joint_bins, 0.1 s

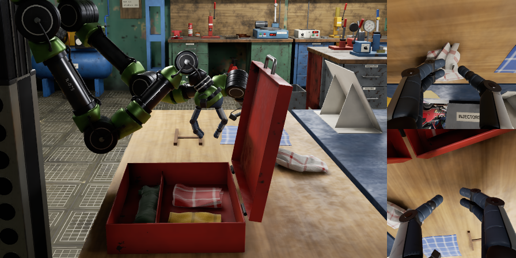R joints -15 18 116 -15 -96 -163, 564 -125 142, 0 0 -100, -99 16 0, 32, tips 0 -25 146, 12 24 146, -12 24 147. L joints -22 43 58 -44 -87 -73, 768 33 79, 41 -8 -91, 19 98 0, 24, tips 0 21 146, 12 -20 147, -12 -20 147. Torso joints 608. Base. Camera 519 -1531 545, 0 96 -27, 100 0 0

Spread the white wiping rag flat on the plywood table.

128 128 128 128 128 128 63 128 128 128 128 128 128 128 128 128 128 129 124 128 130 130 48 128 128 128 128 128 128 128 128 128 128 128 128 128
